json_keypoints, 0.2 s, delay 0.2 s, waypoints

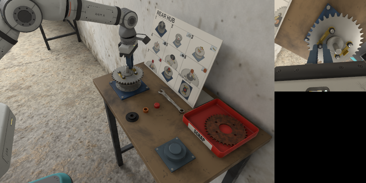R 730 161 99, 0 0 -100, -65 -76 0, 12. Base. Camera 498 -594 605, 25 72 -65, 93 -36 -4
{"arm": {"points": [730.5, 161.0, 219.0, 740.5, 173.3, 98.9, 719.4, 148.9, 99.0]}, "base": [0.0, 0.0, 0.000]}

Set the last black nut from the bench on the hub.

{"arm": {"points": [732.3, 161.8, 217.7, 745.8, 167.0, 97.6, 717.8, 157.3, 97.7]}}
